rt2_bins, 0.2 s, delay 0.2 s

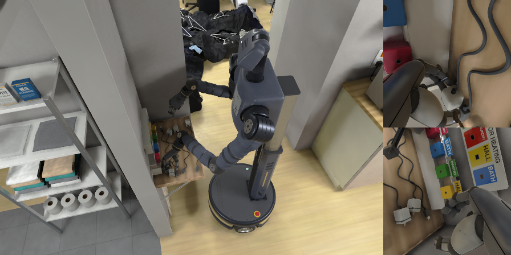R 447 -247 177, 26 -27 -93, 72 69 0, 41, tips 15 19 125, 23 75 125, 6 75 125, -10 40 66, -21 39 60. L 494 97 25, -7 73 -68, -99 2 13, 41, tips 15 -18 124, 24 -75 125, 8 -73 125, -10 -40 66, -22 -39 60. Base. Camera 331 887 1385, 1 -63 -78, -100 5 -6

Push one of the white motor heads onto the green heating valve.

0 128 128 128 128 128 128 147 128 128 128 128 128 128 128 128 128 128 128 128 128 128 128 128 128 128 128 128 128 173 128 127 128 128 130 128 128 132 128 128 128 128 128 128 128 128 128 128
